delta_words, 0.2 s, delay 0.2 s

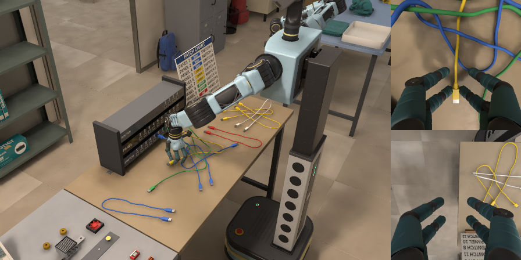R 426 983 1981, 0 100 0, -53 0 -85, 37, tips 19 -27 131, 19 27 131, -19 27 131, -19 -27 131. L -89 1192 1405, 0 100 -1, 62 -1 -79, 30, tips 18 28 131, 19 -18 131, -19 -12 130, -19 13 130. Base. Camera 1219, 0 59 81, 100 0 0

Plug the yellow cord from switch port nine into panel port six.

R right 0 tipaway 0 open 1t500500500i500500500m500500500r500500500 L up 15 away 1 tipaway 0 open 1t500500501i500500500m500517492r500483492 B500500500
